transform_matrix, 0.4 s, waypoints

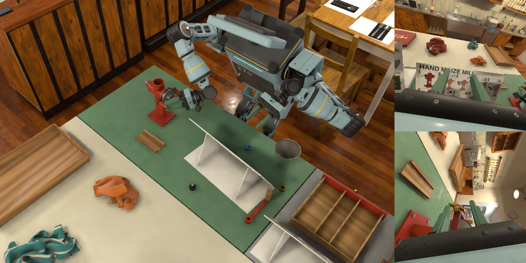R 570 -160 200, 80 -56 -24, 29 1 96, 44. L 504 280 363, 90 -17 -40, -18 -98 1, 49. Base. Camera 1407 795 1501, -48 -44 -76, -68 74 0
right matrix: 0.531 0.294 0.795 0.570 0.830 0.011 -0.558 -0.160 -0.173 0.956 -0.238 0.200; gripper: 0.044
left matrix: 0.391 -0.184 0.902 0.504 -0.060 -0.983 -0.175 0.280 0.918 0.014 -0.396 0.363; gripper: 0.049
base: 0.000 0.000 0.000

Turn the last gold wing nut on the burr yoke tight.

right matrix: 0.531 0.293 0.795 0.573 0.830 0.011 -0.558 -0.159 -0.172 0.956 -0.237 0.201
left matrix: 0.392 -0.184 0.902 0.504 -0.060 -0.983 -0.174 0.280 0.918 0.014 -0.396 0.363
